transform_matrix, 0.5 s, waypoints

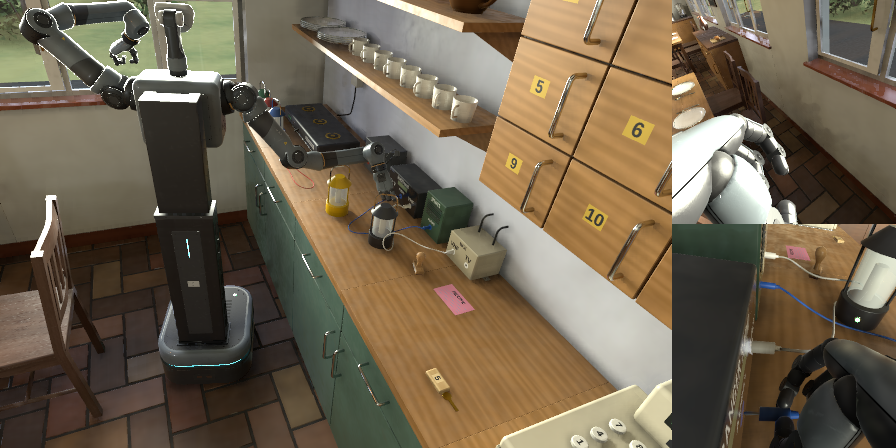R 7 -835 931, 9 -42 -90, -99 8 -14, 0, tips 17 33 107, 25 55 109, 6 45 63, -14 43 56. L 401 282 1344, 41 -5 -91, 4 -100 7, 13, tips 17 -26 107, 26 -67 109, 6 -44 75, -13 -40 67. Base. Camera -1557 -362 1892, 81 -12 -57, -10 -99 7
right matrix: -0.135 -0.987 0.090 0.007 -0.903 0.085 -0.422 -0.835 0.409 -0.138 -0.902 0.931; gripper: 0.000; thumb: 0.017 0.033 0.107; index: 0.025 0.055 0.109; middle: 0.006 0.045 0.063; ring: -0.014 0.043 0.056
left matrix: 0.912 0.035 0.409 0.401 0.059 -0.997 -0.046 0.282 0.406 0.067 -0.912 1.344; gripper: 0.013; thumb: 0.017 -0.026 0.107; index: 0.026 -0.067 0.109; middle: 0.006 -0.044 0.075; ring: -0.013 -0.040 0.067
base: 0.000 0.000 0.000

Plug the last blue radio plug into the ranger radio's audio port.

right matrix: -0.135 -0.987 0.090 0.009 -0.902 0.084 -0.423 -0.841 0.410 -0.139 -0.902 0.932; thumb: 0.018 0.038 0.105; index: 0.025 0.050 0.106; middle: 0.006 0.045 0.064; ring: -0.013 0.042 0.056
left matrix: 0.912 0.035 0.408 0.401 0.060 -0.997 -0.046 0.282 0.406 0.067 -0.912 1.344; thumb: 0.017 -0.025 0.108; index: 0.025 -0.067 0.109; middle: 0.006 -0.044 0.076; ring: -0.013 -0.041 0.067
